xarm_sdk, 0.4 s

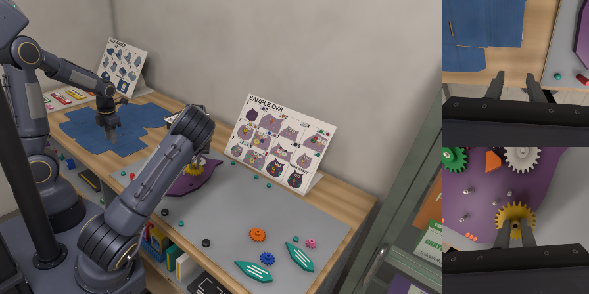R 516 -24 94, 0 -1 -100, 71 -70 0, 18. L 375 332 112, 0 0 -100, 0 -100 0, 38. Base. Camera -141 -694 799, 65 53 -55, 67 -74 7
right.set_servo_cartesian([515.8, -23.9, 93.8, 179.8, 0.3, 45.6])
right.set_gripper_position(136)
left.set_servo_cartesian([375.0, 332.0, 111.9, -179.9, 0.1, -0.1])
left.set_gripper_position(297)
base.move(0.0, 0.0, 0.0)

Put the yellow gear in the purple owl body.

right.set_servo_cartesian([497.5, 66.4, 89.4, 179.8, 0.1, 58.7])
right.set_gripper_position(0)
left.set_servo_cartesian([375.1, 332.3, 111.8, -180.0, 0.1, -0.1])
base.move(0.1, -0.1, 0.0)
